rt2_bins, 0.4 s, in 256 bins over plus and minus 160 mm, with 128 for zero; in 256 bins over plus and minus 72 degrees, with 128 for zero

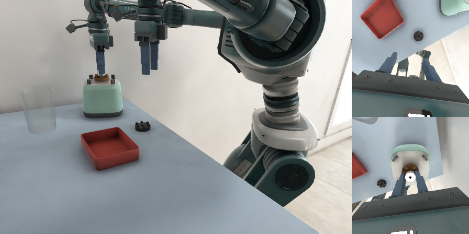R 565 -11 162, 0 0 -100, 59 -81 0, 27. L 344 123 206, -1 0 -100, 0 -100 0, 67. Base. Camera 142 780 330, 17 -91 -37, -98 -20 4

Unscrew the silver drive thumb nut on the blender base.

0 128 128 128 128 128 128 167 128 128 128 128 128 128 99 128 128 128
